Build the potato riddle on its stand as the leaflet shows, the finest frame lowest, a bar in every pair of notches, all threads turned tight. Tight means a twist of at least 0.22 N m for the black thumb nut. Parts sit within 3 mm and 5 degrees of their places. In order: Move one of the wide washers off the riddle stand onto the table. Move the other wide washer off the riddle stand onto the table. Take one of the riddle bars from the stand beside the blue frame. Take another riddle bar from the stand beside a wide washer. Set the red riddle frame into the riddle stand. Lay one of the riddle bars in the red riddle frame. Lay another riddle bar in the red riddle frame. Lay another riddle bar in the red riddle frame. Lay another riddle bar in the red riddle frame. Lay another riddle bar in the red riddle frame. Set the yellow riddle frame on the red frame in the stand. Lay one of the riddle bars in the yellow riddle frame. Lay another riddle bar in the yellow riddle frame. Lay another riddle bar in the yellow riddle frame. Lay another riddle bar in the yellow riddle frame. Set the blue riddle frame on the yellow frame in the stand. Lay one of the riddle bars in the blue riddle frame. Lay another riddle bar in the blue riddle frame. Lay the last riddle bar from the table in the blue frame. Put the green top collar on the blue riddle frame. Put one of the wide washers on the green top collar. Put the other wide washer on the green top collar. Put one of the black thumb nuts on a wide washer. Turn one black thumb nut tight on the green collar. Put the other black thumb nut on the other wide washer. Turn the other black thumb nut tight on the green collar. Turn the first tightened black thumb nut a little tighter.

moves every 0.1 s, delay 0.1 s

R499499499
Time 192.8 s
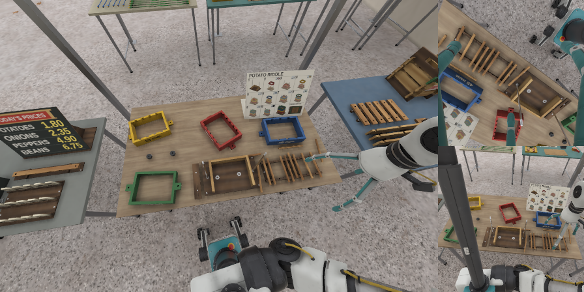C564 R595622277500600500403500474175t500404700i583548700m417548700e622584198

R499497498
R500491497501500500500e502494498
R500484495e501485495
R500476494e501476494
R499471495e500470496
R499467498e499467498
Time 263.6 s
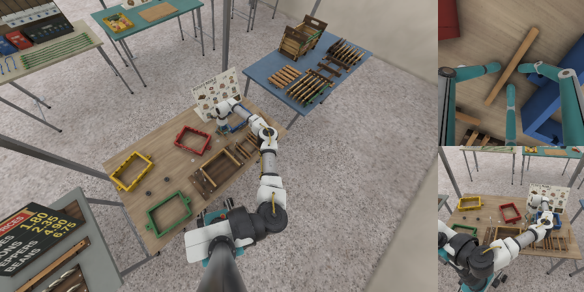C564 R504758406500600500577500564034t500475699i518510699m478512699e561667340

R504474489501515500500t500504500m504498500
R508478480501525500500t500511497i486492496m513493496e525486496
R512485474500532500500t500501500i500500501m501500500
R512489473500535500500i503502501
R511492474499535500500i507504502
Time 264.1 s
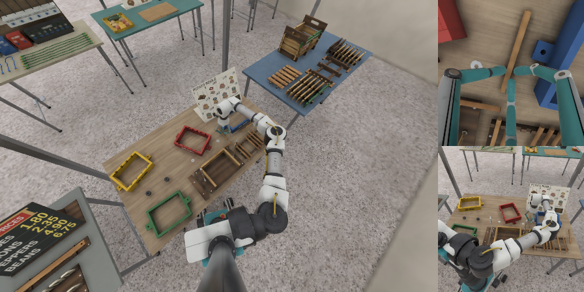C564 R507751399500600501594500533024t500480699i516509699m484509699e571661338

R510493476499535500500m498501501
R510493477499535500500
R510493477500536500500
R510493477500536500500
R510493476500536500500
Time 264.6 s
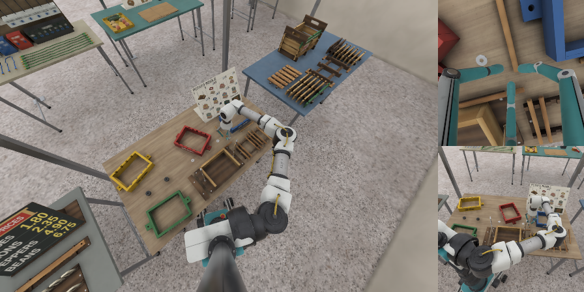C564 R512748389500600501598500479028t500479699i517510699m482511700e582660335

R510493475500535500500
R510493474500535500500
R512494472499535500500
R512497472499533500500e520497490
R509506479499524500500
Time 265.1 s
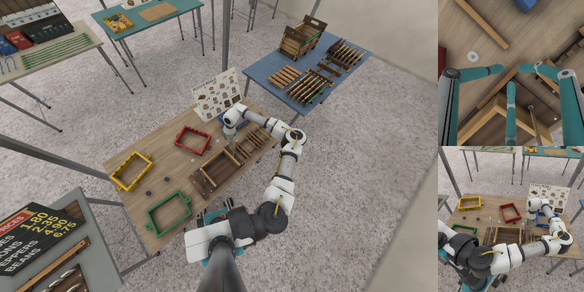C564 R517746378500600500574500432028t500479699i517510699m482510700e591659330

R504514489500513500500
R500513496
hold
hold
hold
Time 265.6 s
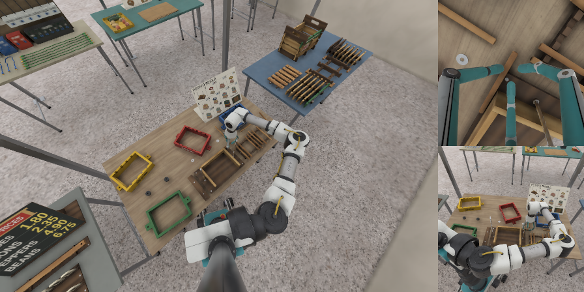C564 R518750375500600500565500424028t500479699i517510699m482510700e592659329

R496506497
R492513496
R492517496499499499500
R495515498
R498510499500500500500
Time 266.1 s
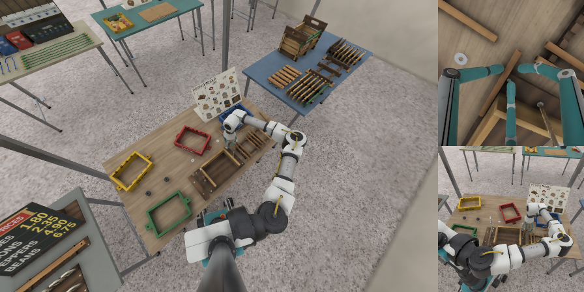C564 R516755374501600499566499425028t500479699i517510699m482510700e590662330

R500504499
hold
hold
Rt500502500i498499500m502498500
Rt500505500i496498500m504497500
Ri496498500
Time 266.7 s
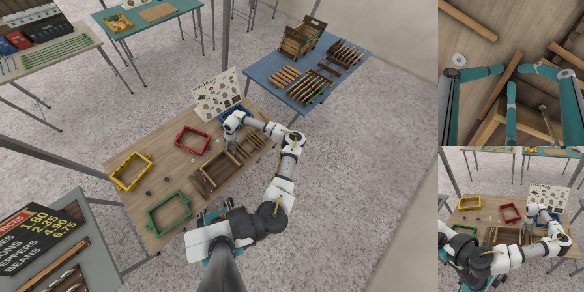C564 R516756374500600500566500425024t500482699i516509699m483510699e590662331

Rt500505500i496498500
Rt500505500i496498500m503498500
Rt500505500i496497500m503498500
Rt500499500i500499500m503498500
Rm504497501
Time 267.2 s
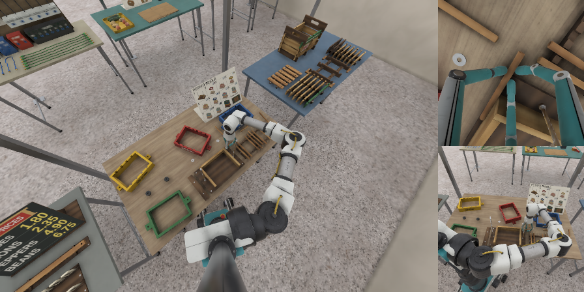C564 R516756374500600500566500425017t500486700i512508700m486509699e590662331

Rm504497500
Rm504497500
Rm505497500
hold
Rm505497500
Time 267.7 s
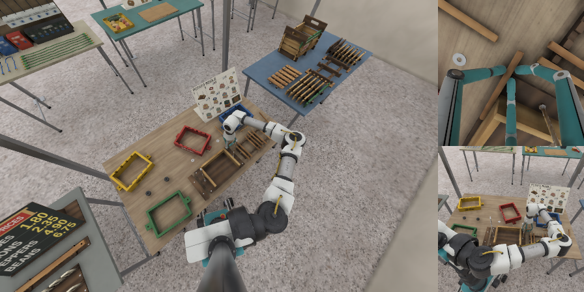C564 R516756374500600500566500425016t500484700i512507700m489507700e590662331

Rm505496500
Rm505496500
Ri499499499m501498499
Rt500505498i495497498m505496497
hold
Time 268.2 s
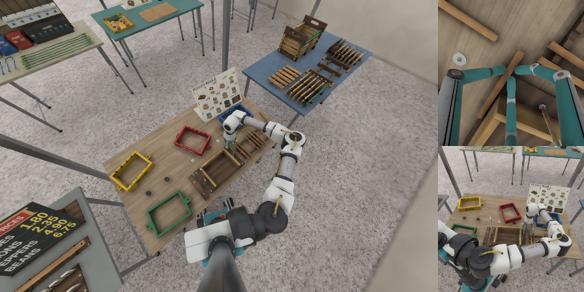C564 R516756374500600500566500425013t500484700i511506699m492505699e590662331

R500498499m504497499
R500488499t500504499i499498499
R496477499500499500500i500498500m502497499
R480470500500496500500m501496499
R461471501500493500500
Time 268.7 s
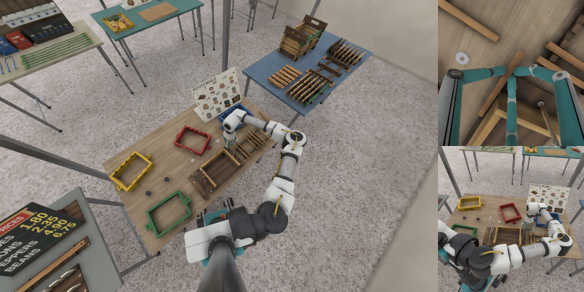C564 R514750374500600500567500426010t500484699i509506699m494505699e589660331

R446475502500490499500i498498499m502497499
R439478501500488499500
R436482496500487500500e449493518
R436486490500486500500
R436489485501484501500
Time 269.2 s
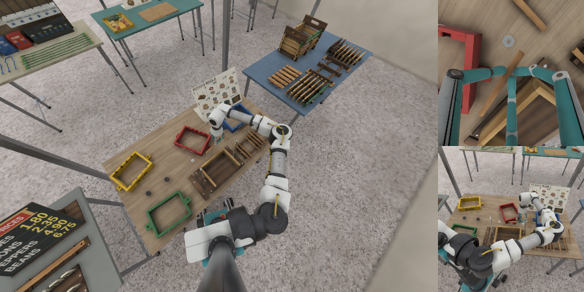C564 R489742374501600499579499439010t500484699i509506698m494505699e569657339

R437492481501483500500
R437495478501483501500
R437496476500483500500
R438498474500483501500
R439499473500483501500
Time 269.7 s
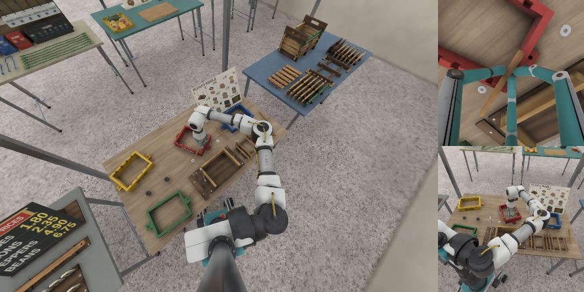C564 R461740365501600500592499461010t500484699i509506698m494505699e546657342

R440501471501484501500
R441504471501485500500
R444509469501486500500
R450517468500487500500
R468527471500489501500
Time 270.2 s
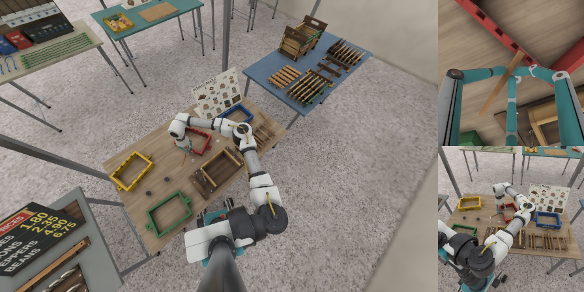C564 R437743353501600500599499483010t500484699i509506698m494505699e524660339

R486535477500492501500
R498535486501495501500i500498500m502496499
R501530493
R500518497
hold
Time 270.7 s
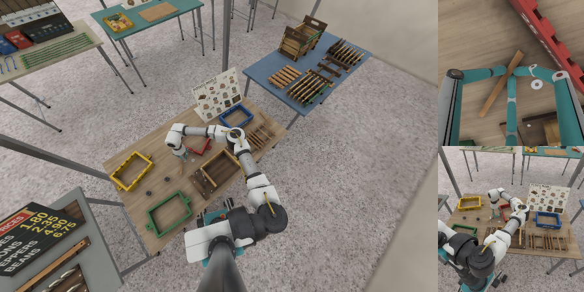C564 R433757347500600500600500491010t500484699i509506698m494505699e521667338

R500501499500500500500i498499499m502497499
hold
hold
R500502499
R500505499i500498500
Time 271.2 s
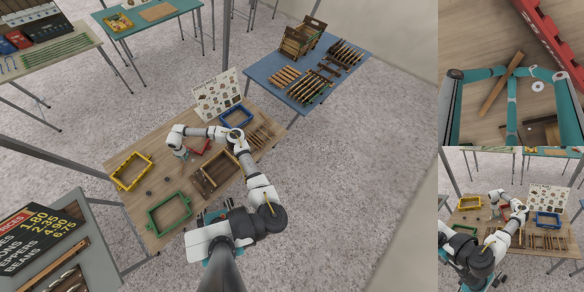C564 R433757347500600500600500491009t500485699i508506698m494505699e521668338

R500506499
R499505499
hold
hold
Ri499498500
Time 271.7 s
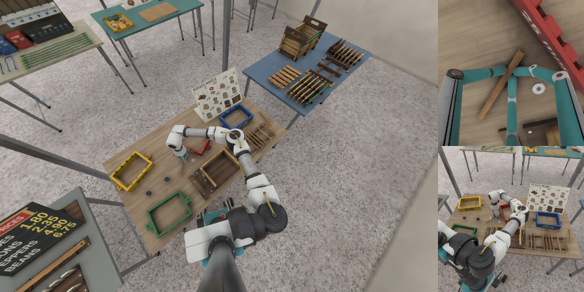C564 R433759347500600500600500491009t500485699i509506698m494506699e520669338

Rt500501499i501500500m498499499
Rt500498500i506502501m492502500
Rt500495501i509504501m489504501
Rt500495501i509504501m489504501
Rt500495501i508503501m492504501
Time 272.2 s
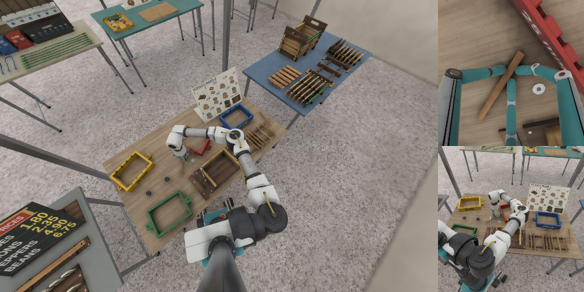C564 R433759347500600500600500491022t500482699i515509699m485509699e520669338

Rt500495501i505502501m493503501
Ri504502501
hold
hold
Rm498501501
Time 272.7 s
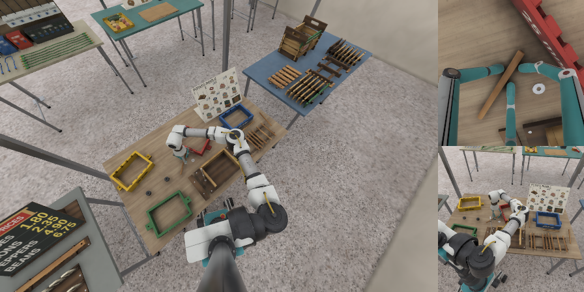C564 R433759347500600500600500491030t500479700i519511699m481511699e520669338

R500496499t500491500i508504501m493504501
R500484499500501499500t500483500i514508501m487508501
R502471504500505499500t500481500i517510500m482511500
R505458514500511500500t500486499i513508499
R509454526500519500500t500488500i511507499m489506499
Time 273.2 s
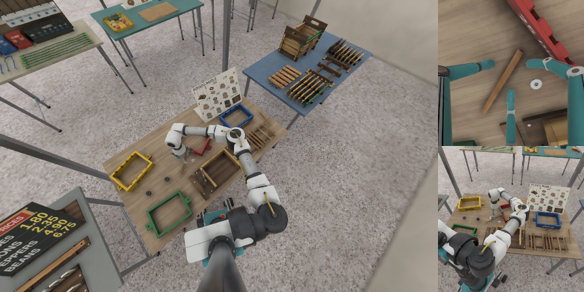C564 R434751349501600500599500486071t500458699i536521700m463521700e522664339

R513452536500526500500t500487500i511507500m489506500
R516459543500531500500t500485500i513507500m487508500
R518469551500533500500t500484500i514508500m486508500
R520482556500534500500t500484500i515508500m486508500
R521492559500533500500t500488500i511506500m489506500
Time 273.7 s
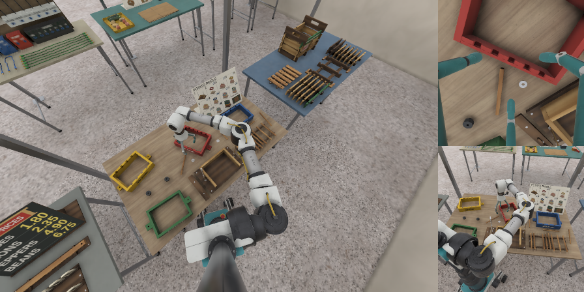C564 R441735369500600500583500444118t500434700i557533700m443533700e526656340

R520498556500530500500t500494500
R519503550501524500500
R514509538501517499500
R508516522
R503517509501504500500
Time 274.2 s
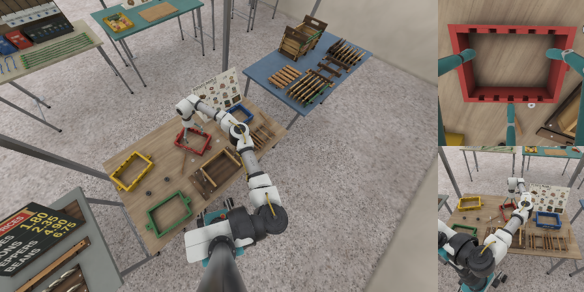C564 R449738389500600499559499419131t500428700i562536700m437536700e522658339

R500511501
R500504499
hold
hold
hold
R500507496501499499500
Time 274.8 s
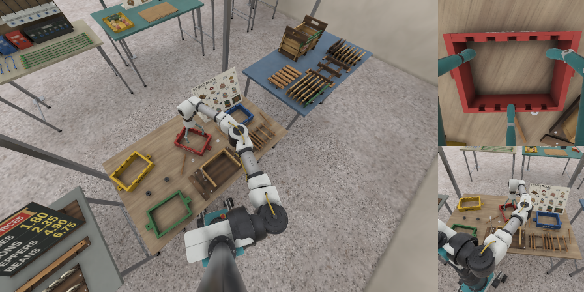C564 R449741390500600500558500419131t500428700i562536700m437536700e523660339

R500515493501498499500
R500524493
R500526496500499500500
R500524498
R500519498
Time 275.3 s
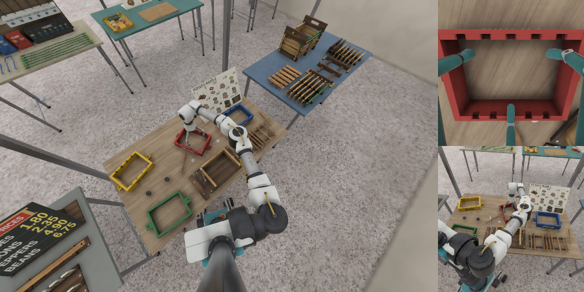C564 R449751388501600500560500420131t500428700i562536700m437536700e522665338

R499510499
R499504499
hold
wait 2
R500499498t500494500i505503500m495503500
R500500498t500488500i510506500m490506500
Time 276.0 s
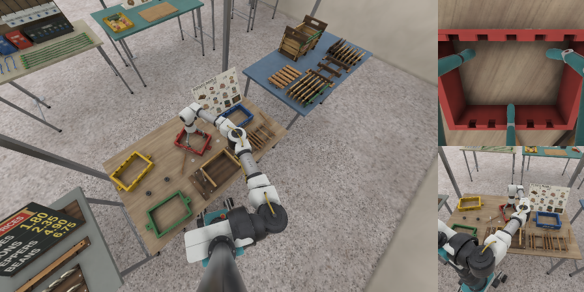C564 R449754388500600500560500420132t500428700i563536700m437536700e522666338

Rt500484500i514508500m486508500
R500501499t500484500i515509500m486508500
Rt500484497i514509497m485509497
R499498498t500488496i510506496m483510494
Ri508504496m483510492
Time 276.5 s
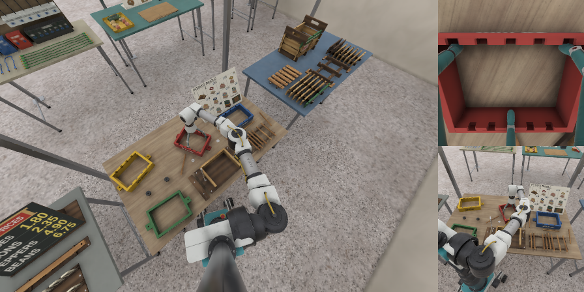C564 R449754388500600500560500420174t500405699i582549699m423544701e522666338

Rt500491497i508502497m481512492
R499496499t500491497i509502497m479514490
Rt500490496i510501496m476515488
Rt500490496i511501496m474517487
Rt500489496i512500496m472518486
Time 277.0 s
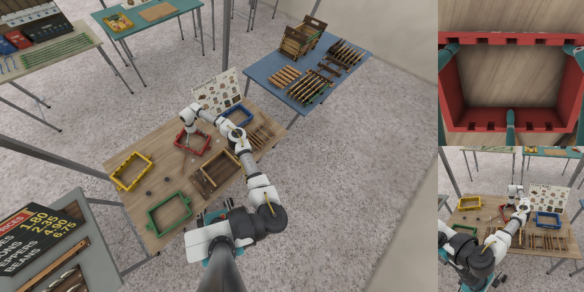C564 R449754388500600500560500420175t500402698i583552698m423543701e522666338

R500498498t500488495i514500495m470520484
Rt500488495i515500495m468521483
Rt500487494i516500494m466522481
Rt500486494i517500494m464524479
Ri518500494m462525478
R500495499t500485494i518499494m460526476
R500485499t500484493i519499493m457527474
R500472498500499500500i520499492m455529472
R502457495500497500500t500483493i521499492
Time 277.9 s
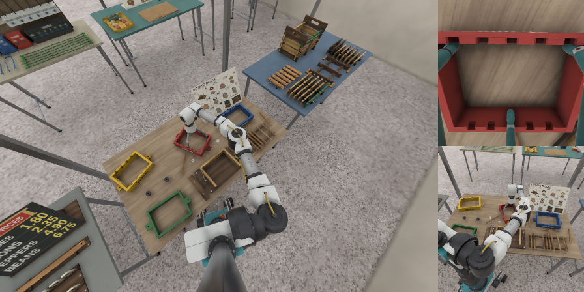C564 R449752388501600500560500420175t500401698i584552698m423543701e523664338

R504446492500494500500t500483492i522499491
R508438489500490500500t500482492i523499491
R510434486499488500500t500482491i523499490
R511433485499486500500t500481491i524499489
R511433485499485500500t500480491i525500489
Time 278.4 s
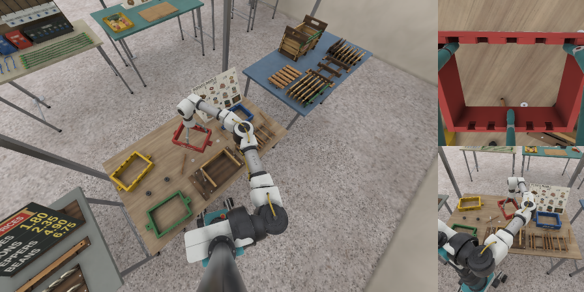C564 R452728385500600501569500428175t500401697i584551698m424543701e531651341

R510433485500483500500t500480491i526500489
R510432485500482500500t500480491
R511433484500481499500t500481491i526501489m454530471
R512433483499481499500i527501489
R513435482499481499500t500481491
